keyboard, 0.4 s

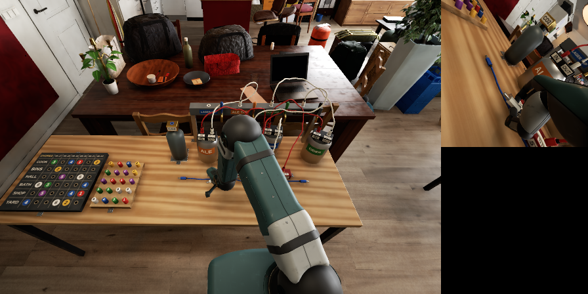R -37 894 534, 3 99 11, -45 -9 89, 2, tips 17 35 105, 18 58 107, 6 45 63. Base. Camera 949, 0 76 65, 100 0 0

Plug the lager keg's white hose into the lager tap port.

> a1 r92 w3 i10 q9 l6 x2
